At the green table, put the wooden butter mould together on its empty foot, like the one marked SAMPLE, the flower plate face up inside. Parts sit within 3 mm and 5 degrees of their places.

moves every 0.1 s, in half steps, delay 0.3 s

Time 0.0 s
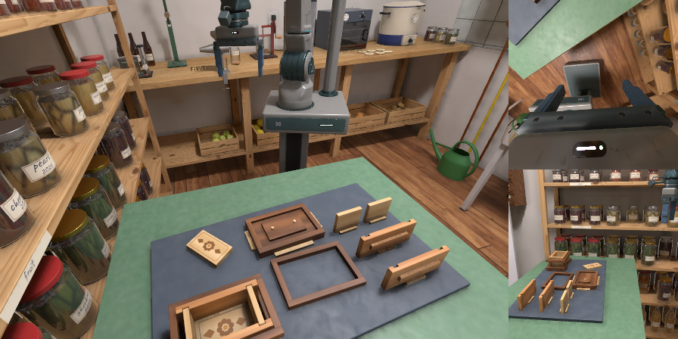C535 R487553446501600500401501516110e535469515

hold
B505500506
B516500521
B531501541
R501502494 B542502557
B546503562
R503500499 B542502555
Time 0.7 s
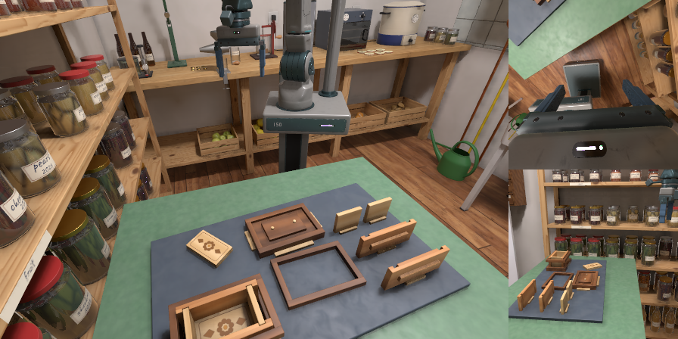C535 R492553435501600500400501509110e535469509

B531501540
B515500518
hold
R497498505
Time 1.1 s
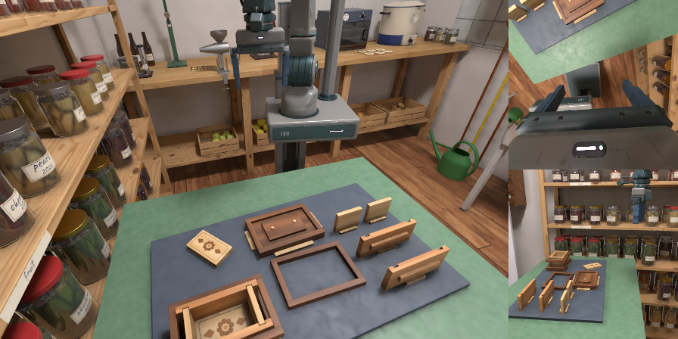C535 R505554414501600500400501496110e537469492

hold
hold
hold
hold
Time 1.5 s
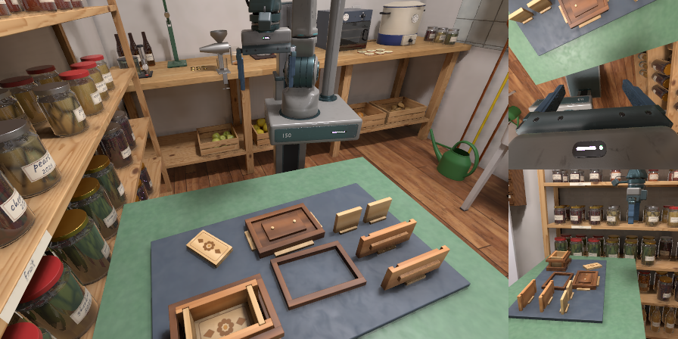C535 R505553414501600500400501495110e537469491

hold
R499500497500498500470
R494502493
R487508481500492500500
R480516467500486500500
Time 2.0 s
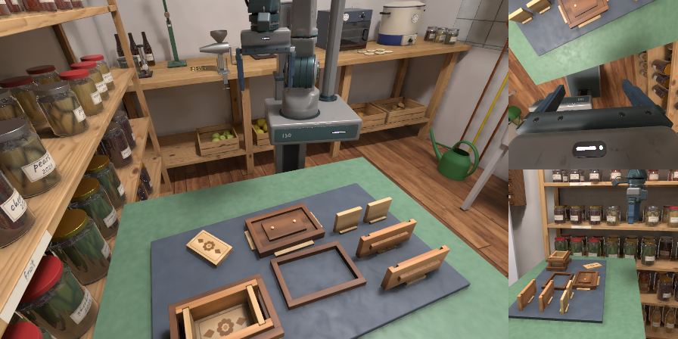C535 R505553414501600500400501495108e537469491

R471532447500480500500
R464546435500476500500
R457560425500470500500
R454566424500468500500
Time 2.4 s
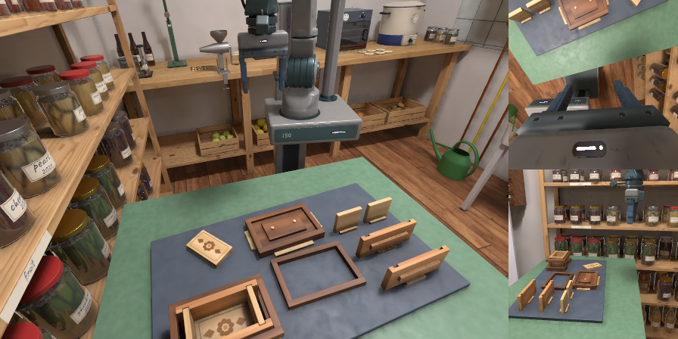C535 R502556408501600500401501486080e535470483

R453570421499468502500
R453570421499470502500
R455570420497468501500
R455570422498468499500
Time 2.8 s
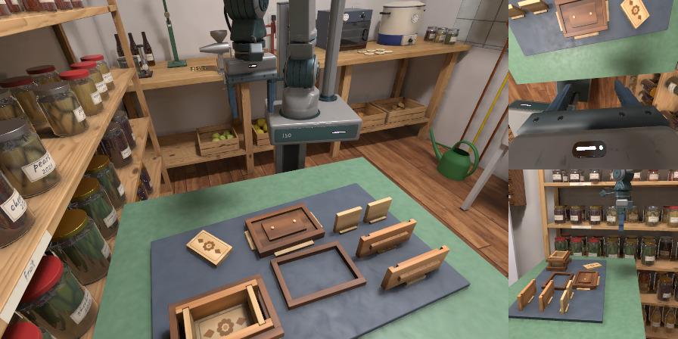C535 R494567394501600501405501469080e528475464

R453572421499468502500
R453572421499470502500
R454572419497470501500
R453570421498468499500
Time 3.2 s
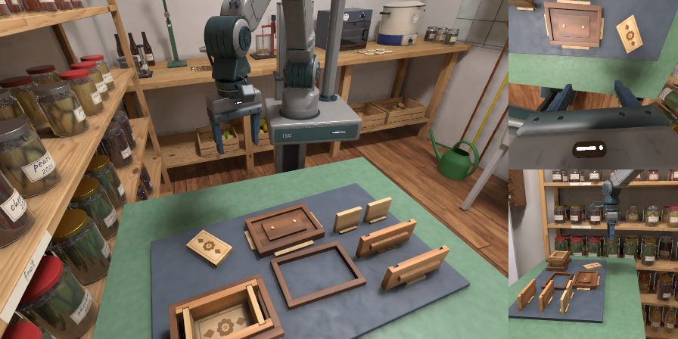C535 R484583377501600501416501446080e519485446

R455570422499468502500
R457570425499470502500
R464570435497474501500
R469568448497480501500
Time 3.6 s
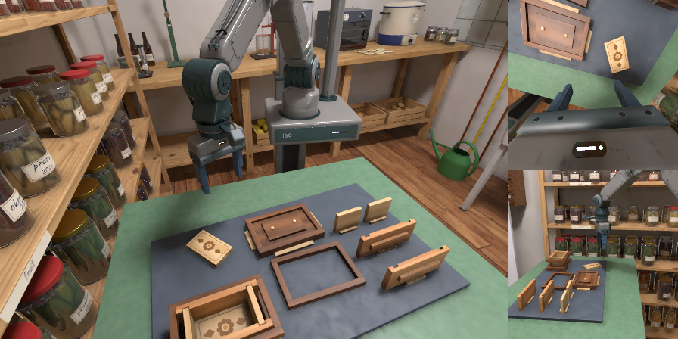C535 R474598361501600501429501429080e509501431

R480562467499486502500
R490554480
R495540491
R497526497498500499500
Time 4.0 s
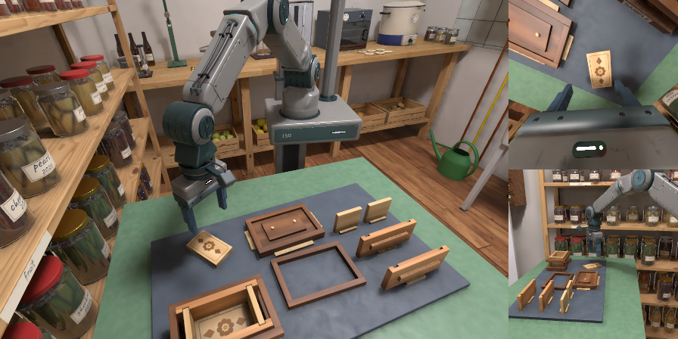C535 R468610351500600500440500420080e503516422

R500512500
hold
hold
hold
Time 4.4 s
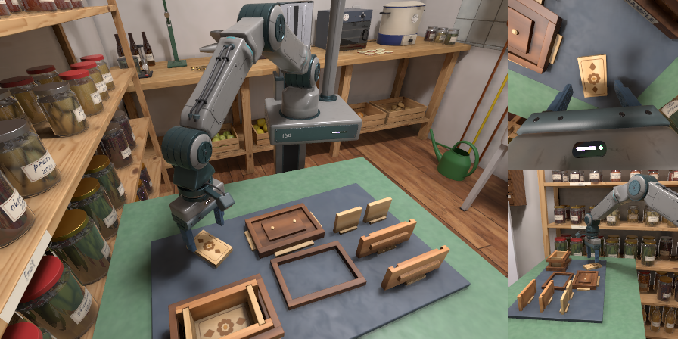C535 R467618349500600500441500419080e502520420

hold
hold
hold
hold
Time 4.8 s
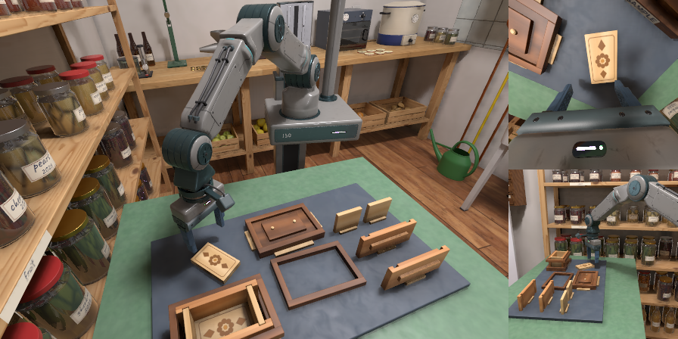C535 R468618349500600500441500419080e502520420

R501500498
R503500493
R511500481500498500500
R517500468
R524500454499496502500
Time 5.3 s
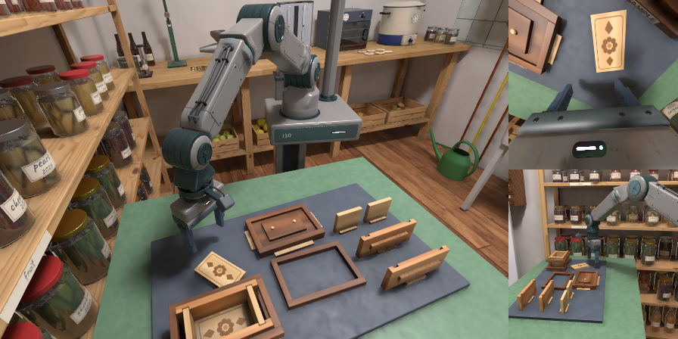C535 R468618349500600500441500419080e502521419

R528500449501496503500
R528502449
R524506458500498500500
R513516471500498500500
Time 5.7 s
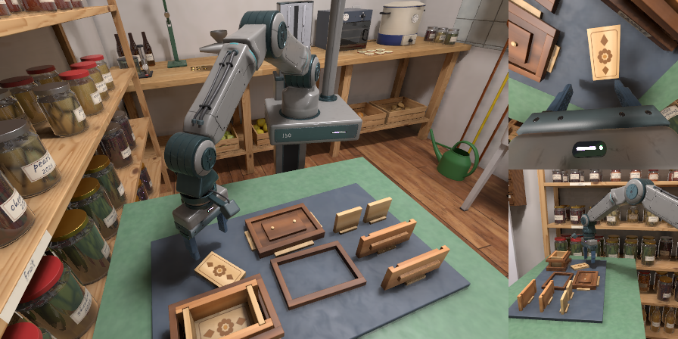C535 R471618342500600500443500418080e504526415

R508526484
R503538495
R501546498
R500544500
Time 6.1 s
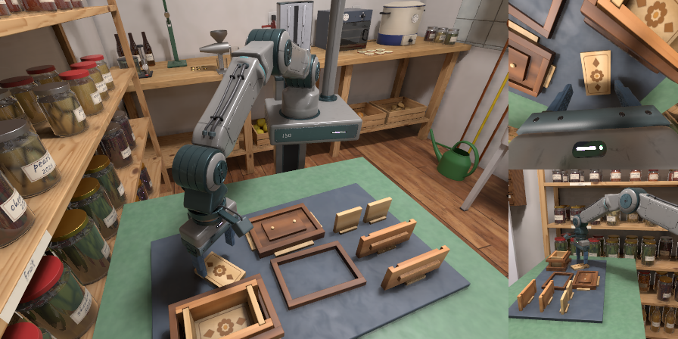C535 R475620334499600501444500417080e506534411

R500540500
R500524500
R500520500
hold
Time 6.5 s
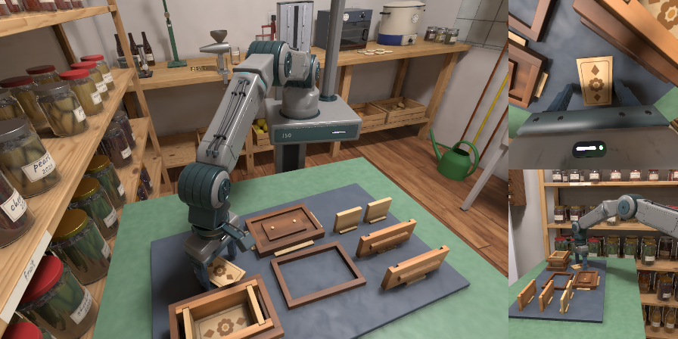C535 R476628334499600501444500417080e505539410

hold
R500520500499500502460
R500520500499500502460
R499502497500500500510
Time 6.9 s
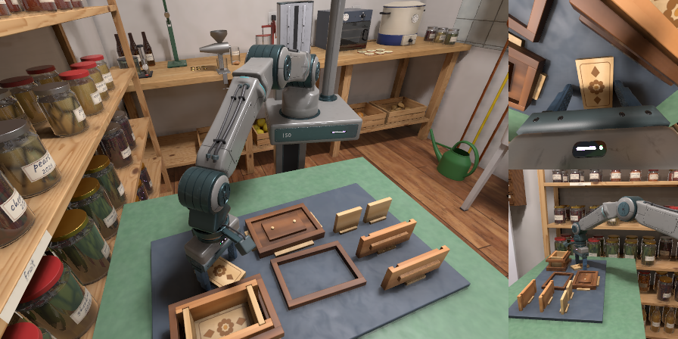C535 R476628334500600501444501417080e505540410

hold
hold
hold
hold
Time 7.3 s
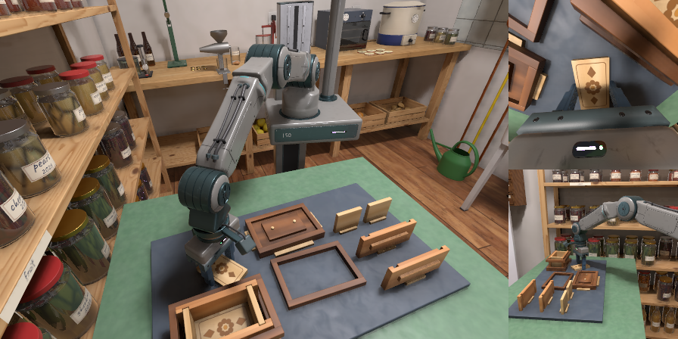C535 R476628333501600501444501417069e505540410

R503498497
R506496496497500501500
R506496496
hold
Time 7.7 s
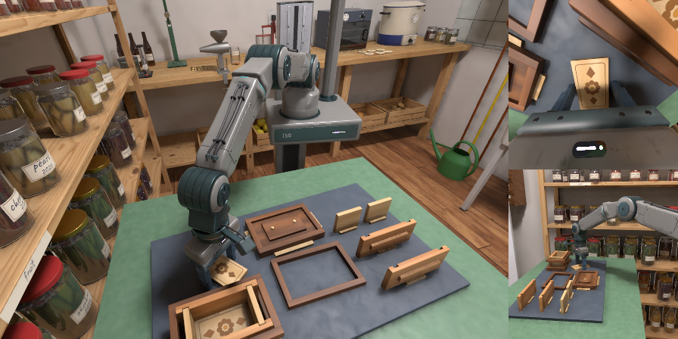C535 R476628333500600501444501417070e505540410

hold
hold
hold
R500498500500500500460
R500500500500500500460
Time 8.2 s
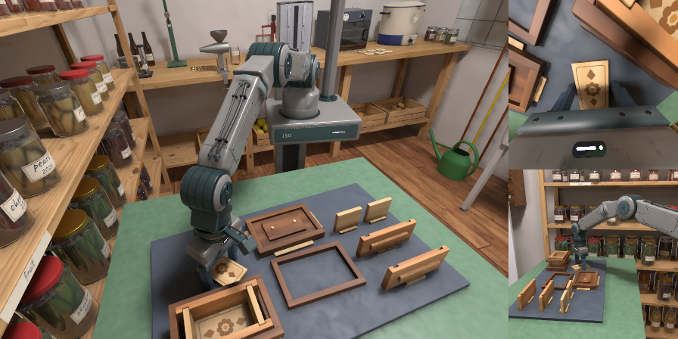C535 R477628333500600499444499417070e506538410

R500500500500500500460
R500500500500500500490
R500500500500500500490
R500500500500500500490
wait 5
R500494500
R503484503
R511462509500492500500
R527446519500482500500
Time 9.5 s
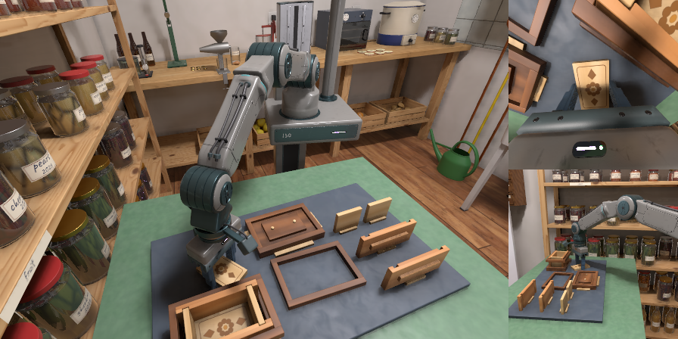C535 R477628333500600499444499417057e506538410

R548442535500464500500
R569452551500450500500
R583470563502440501500
R591486566502434501500
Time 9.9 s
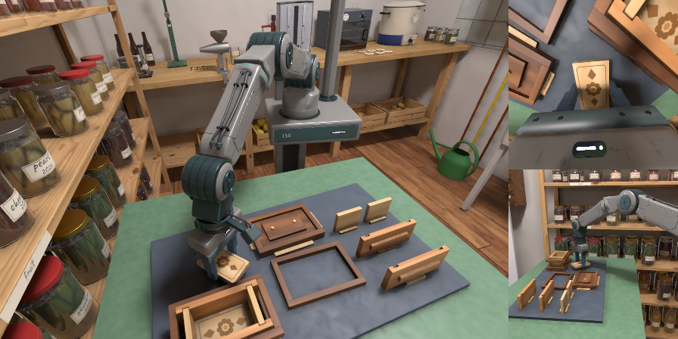C535 R481619336500600499455499411057e508526414

R593500567502432501500
R590504568500434500500
R580510561500442500500
R563512549500452500500
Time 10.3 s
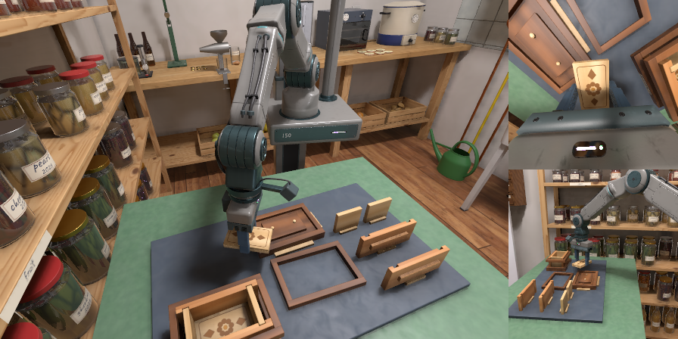C535 R499615349499600499498499400057e514509422

R541512530502470501500
R521510516502484501500
R508506506
hold
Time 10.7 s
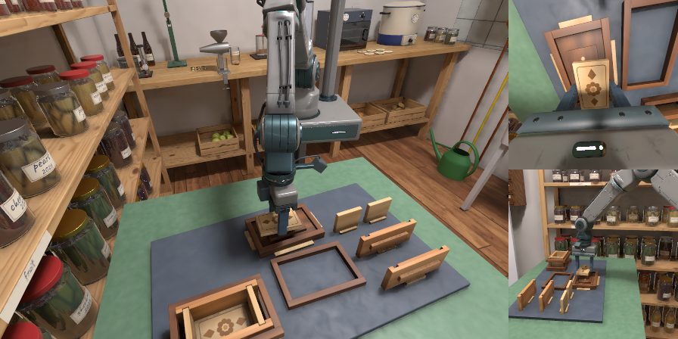C535 R511617359499600498530498405057e517502427

hold
hold
hold
hold
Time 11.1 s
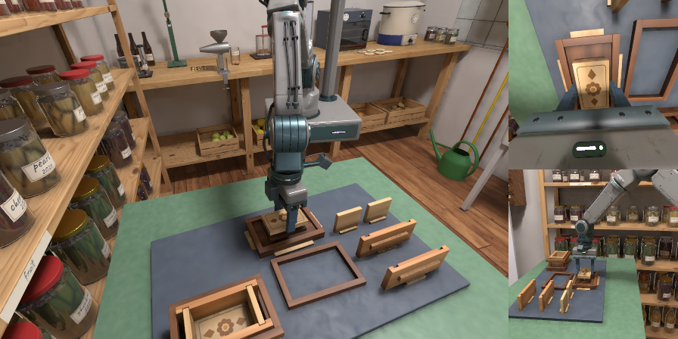C535 R513618360499600499534499406057e517502427

hold
R499504502499500497500
R498508504
R497510505501500498500
R498510504
R499510502
R499510502
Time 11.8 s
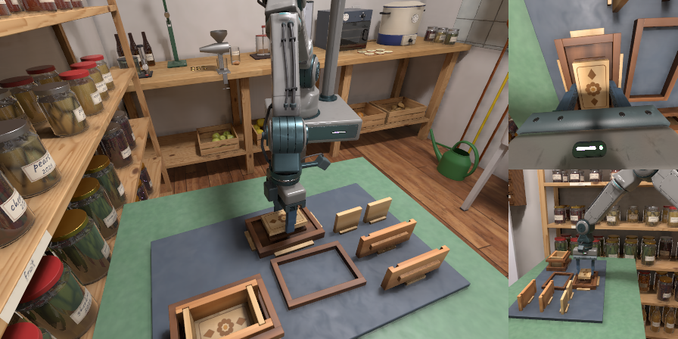C535 R513619361500600499533499406057e516502427

R500510500
R500508500
R500508500
R500506500
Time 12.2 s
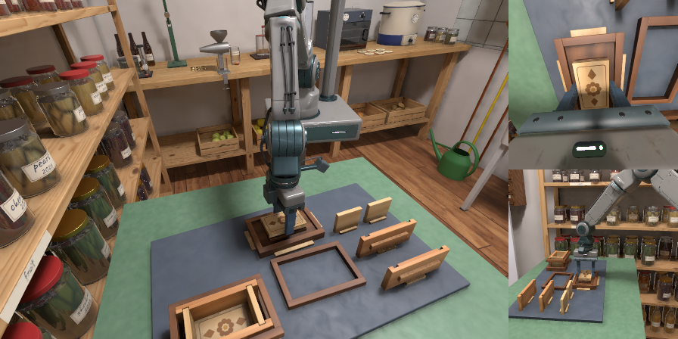C535 R513621361500600499534499406057e516503426

hold
R500504500
hold
hold
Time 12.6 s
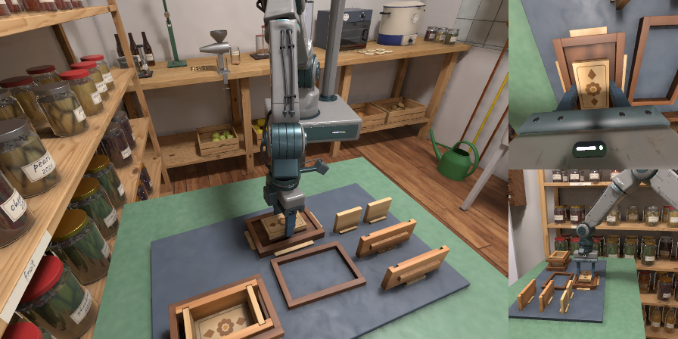C535 R513622361500600499534499406057e515504426

R500504500500500500517
hold
hold
hold
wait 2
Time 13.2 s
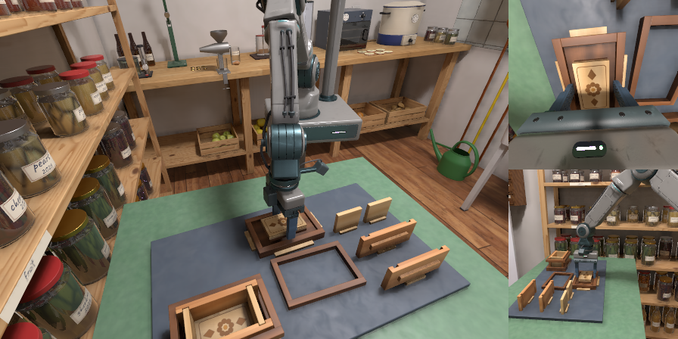C535 R513623361500600499534499406074e515504426

R500496500
R502488501
R510466498
R522446495
R548432487
R570432482
R592444476
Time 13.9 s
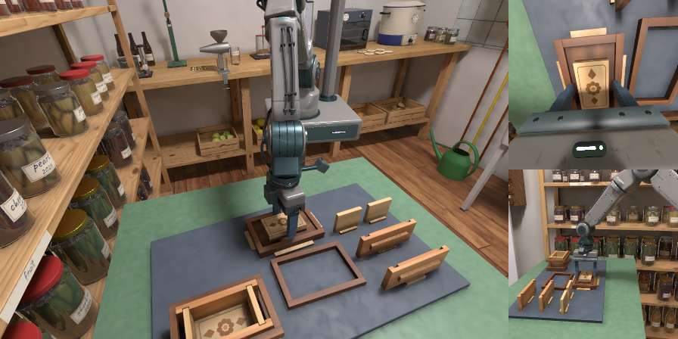C535 R515617361500600499534499406074e517501428

R602462474
R607482474
R607494472
R609500473
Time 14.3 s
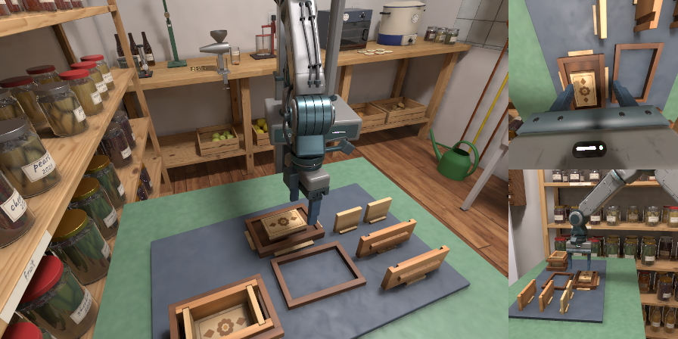C535 R531606357500600499534499406074e526497429

R608502475
R604502475
R594502477
R575506481
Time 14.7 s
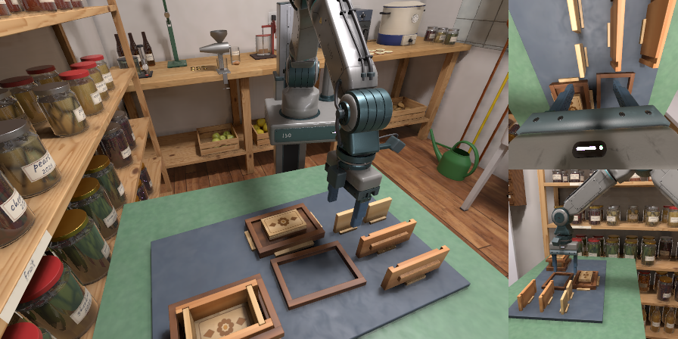C535 R550605352500600499534499406074e536500425

R550510488
R526512492
R510512498
R503508499
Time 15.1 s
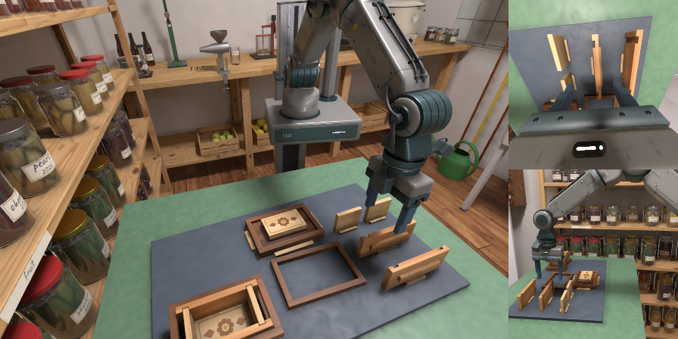C535 R568606348500600499534499406074e544505421

R500504500
hold
hold
hold
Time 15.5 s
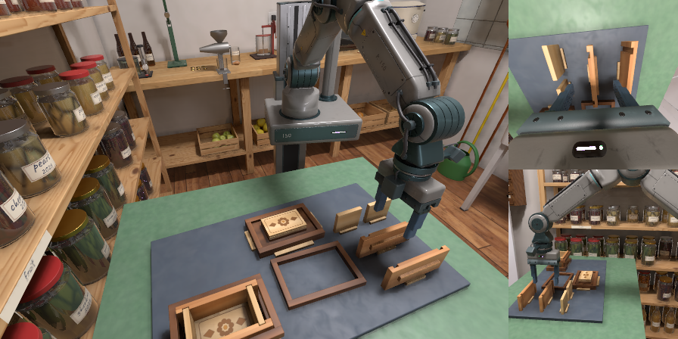C535 R570608347500600499534499406074e545506420

R500502500501500498462
R500508500
R497520501
R497532501
R497538501502500501500
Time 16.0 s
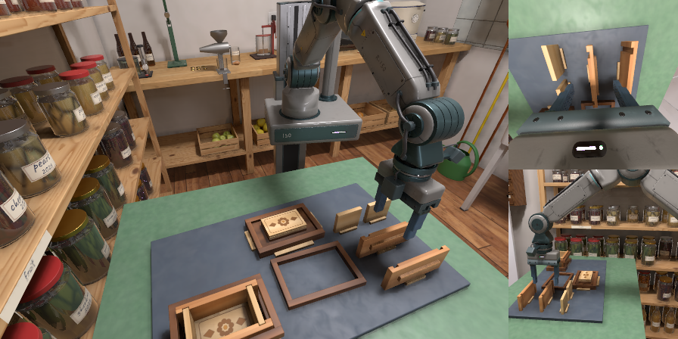C535 R570608347501600499534499406041e544506420

R500538500
R500526500
R500516500
hold
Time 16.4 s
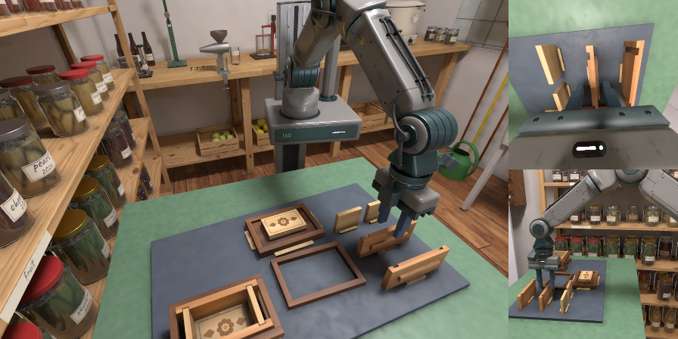C535 R569615347501600500534500406036e545510417

hold
hold
R500498500500500500464
hold
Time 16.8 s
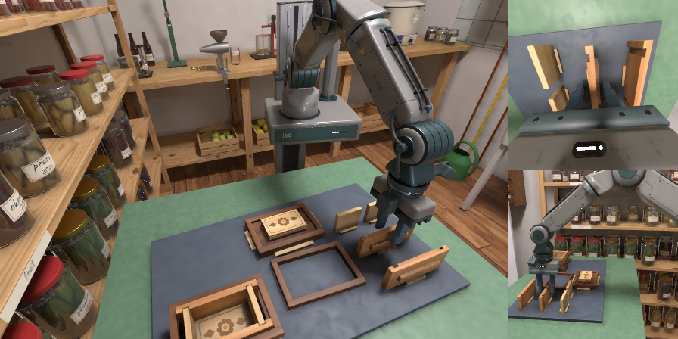C535 R569617347501600500534500406036e545511417

R500500500
hold
hold
hold
